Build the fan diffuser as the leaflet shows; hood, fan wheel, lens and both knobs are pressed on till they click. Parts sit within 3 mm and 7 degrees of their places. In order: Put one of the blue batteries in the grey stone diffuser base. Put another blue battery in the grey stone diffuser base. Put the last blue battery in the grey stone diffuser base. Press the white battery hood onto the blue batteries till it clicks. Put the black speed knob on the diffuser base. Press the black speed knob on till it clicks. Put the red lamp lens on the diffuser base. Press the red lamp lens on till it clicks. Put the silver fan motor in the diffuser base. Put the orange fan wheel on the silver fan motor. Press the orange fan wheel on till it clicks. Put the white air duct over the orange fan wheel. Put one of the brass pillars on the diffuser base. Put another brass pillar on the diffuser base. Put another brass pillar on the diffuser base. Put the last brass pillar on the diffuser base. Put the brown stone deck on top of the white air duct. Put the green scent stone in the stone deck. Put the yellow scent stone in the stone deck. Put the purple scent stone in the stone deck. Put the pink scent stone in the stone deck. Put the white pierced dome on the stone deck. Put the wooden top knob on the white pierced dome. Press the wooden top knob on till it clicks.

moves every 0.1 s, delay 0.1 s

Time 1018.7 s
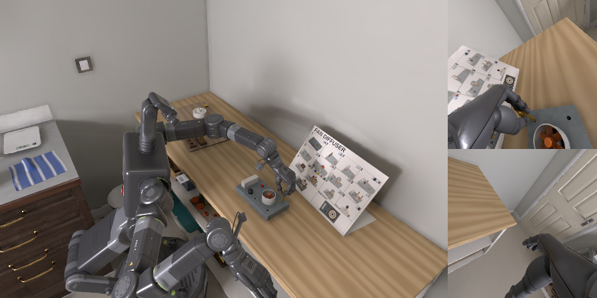C537 R519714367500600500587500451096t515488623i521606624m504606625r487607622l472604602e434708360 L561736487500600500415500552003t515463625i524447626m506443625r490457556l478458551e485693556

L498501502
L498501502498500499500
L498502502497500499500
L498501502498500499500
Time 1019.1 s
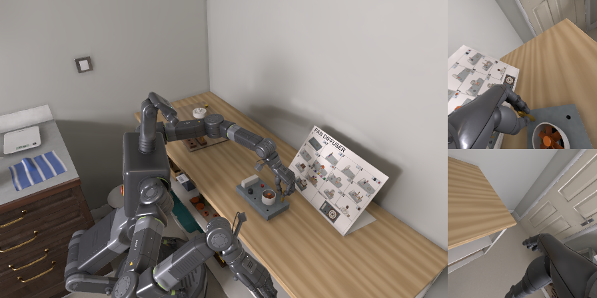C537 R519714367500600500587500451096t515488623i521606624m504606625r487607622l472604602e434708360 L561737487501600498415502552003t515463625i524447626m506443625r490457556l478458551e485694558

L498499501
hold
hold
L499501501
L499503501
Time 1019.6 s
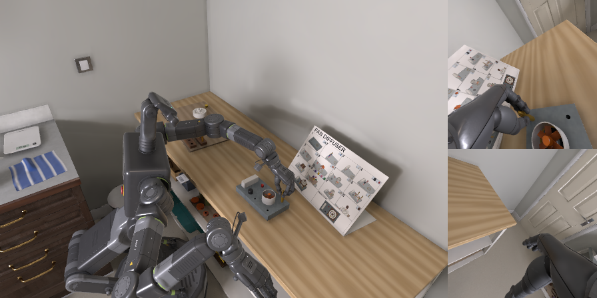C537 R519714367500600500587500451096t515488623i521606624m504606625r487607622l472604602e434708360 L560738488502600497415503552003t515463625i524447626m506443625r490457556l478458551e485694559

L499504501
L498502501
L498501501
hold
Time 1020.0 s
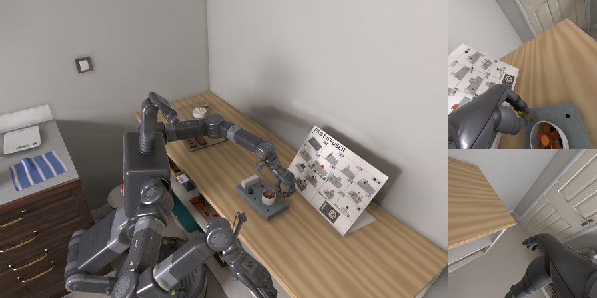C537 R519714367500600500587500451096t515488623i521606624m504606625r487607622l472604602e434708360 L560740488502600497415503552003t515463625i524447626m506443625r490457556l478458551e485695560

L499499500
hold
Lt500492497i499504498m500506497
Lt500497499i500501499m500502499
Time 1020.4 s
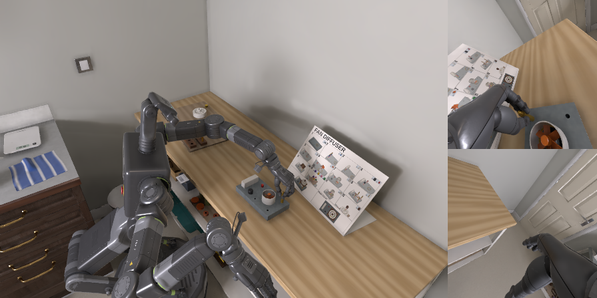C537 R519714367500600500587500451096t515488623i521606624m504606625r487607622l472604602e434708360 L561740488502600497415503552003t515463625i524447626m506443625r490457556l478458551e485695559

L498498501t500501500i500499500m500499500
Lt500501500i500498500m500498500
L499498501t500502500i499498500m500498500
Lt500502500i499498500m500498500
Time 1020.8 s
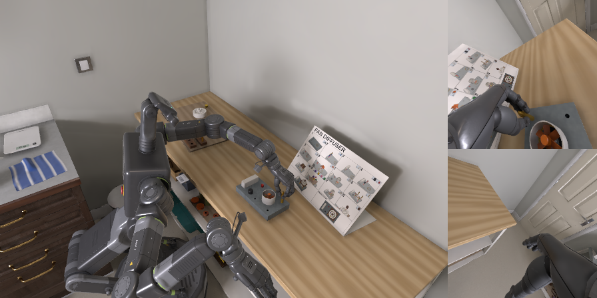C537 R519714367500600500587500451096t515488623i521606624m504606625r487607622l472604602e434708360 L560740488502600497415503552006t514465625i524445626m506441626r490457556l478458551e485695560

Lt500505500i500493500m500495500r500501501l500501501
L499497500t501510500i500487500m500490500r500501502
L499494500t501513500i500484500m500486500r500502506l500502505
L499488500502500501500m500491500r500501504l500501504
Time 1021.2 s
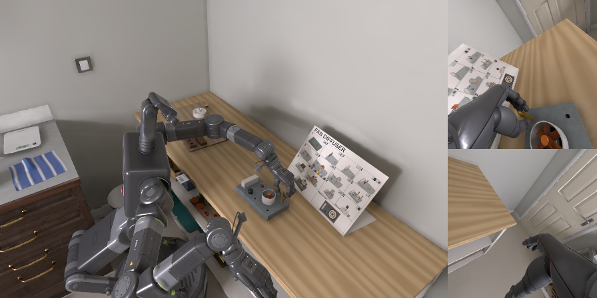C537 R519714367500600500587500451096t515488623i521606624m504606625r487607622l472604602e434708360 L560739488502600497415503552018t514470625i524438626m506436625r490458557l478459552e485695559

L498481502503500502500m500496500r500502507l501502504
L493474507i500499500r500501505l501501504
L487472516501499500500l501500504
L477480532r500500502e491483538
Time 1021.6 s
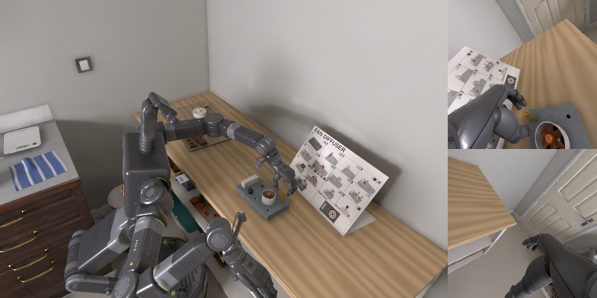C537 R519714367500600500587500451096t515488623i521606624m504606625r487607622l472604602e434708360 L560732488500600500415500552038t515479625i523427626m506427626r490460564l479461557e484691558

L467491545500498500500
L462498552
L462500551500498501500
L461500551500498501500e471499555
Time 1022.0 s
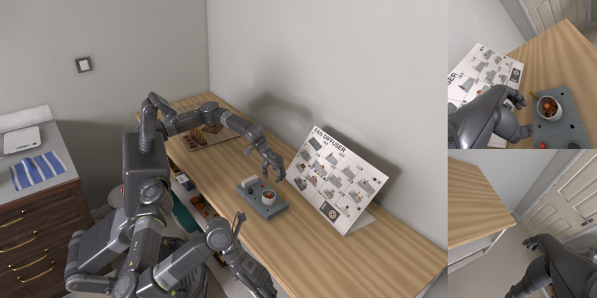C537 R519714367500600500587500451096t515488623i521606624m504606625r487607622l472604602e434708360 L548727505501600500414501550038t515480625i523427626m506427626r490460566l479461559e478687580

L461499550500498501500e467497551
L461499552500498501500
L461499552500498501500
L462500551500498501500
